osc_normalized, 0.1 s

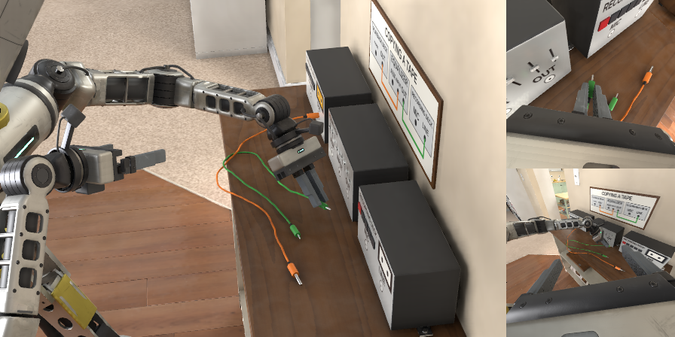R 329 -22 333, 38 87 -31, 92 -33 21, 110. L 588 278 58, 54 -38 -75, -56 -83 2, 10. Camera 814 -1012 1005, -23 80 -55, 97 24 -5

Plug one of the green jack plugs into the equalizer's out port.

[0.000, 0.000, 0.000, 0.000, 0.000, 0.000, -1.00, -0.007, 0.019, 0.015, -0.009, -0.008, 0.122, 0.98]
